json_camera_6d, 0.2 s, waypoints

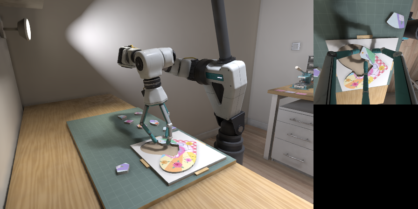R 24 129 721, 18 94 29, 98 -18 -4, 46, tips 0 -29 200, 26 15 199, -26 15 200. Base. Camera 1169, -3 -96 -28
{"arm": {"position": [0.024, 0.129, 0.721], "rotation": [-0.018, -0.289, 0.957, 0.983, -0.179, -0.035], "gripper": 0.046, "thumb": [0.000, -0.029, 0.200], "index": [0.026, 0.015, 0.199], "middle": [-0.026, 0.015, 0.200]}, "base": [0.000, 0.000, 0.000]}

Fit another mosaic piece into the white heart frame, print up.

{"arm": {"position": [0.027, 0.128, 0.721], "rotation": [-0.021, -0.287, 0.958, 0.975, -0.217, -0.043], "gripper": 0.046, "thumb": [0.000, -0.029, 0.200], "index": [0.026, 0.015, 0.199], "middle": [-0.025, 0.014, 0.199]}, "base": [0.000, 0.000, 0.000]}
